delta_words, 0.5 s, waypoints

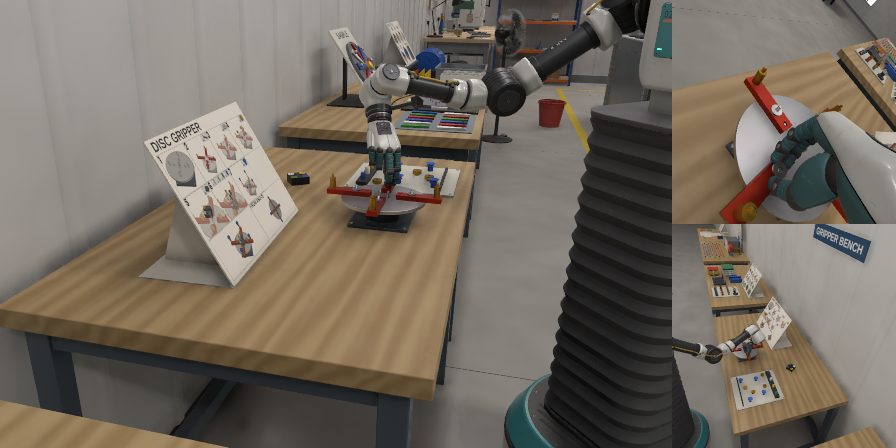R 133 422 1393, 1 100 -1, 14 -1 -99, 14, tips 15 31 125, 25 59 126, 7 62 125, -10 43 56, -22 42 51. Base. Camera 1327, 0 36 93, 100 -1 0

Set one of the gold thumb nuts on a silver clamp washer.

R left 1 up 56 away 29 cw 13 open 24t500488500i499514500m500512500r500498506l501498506 B500499499
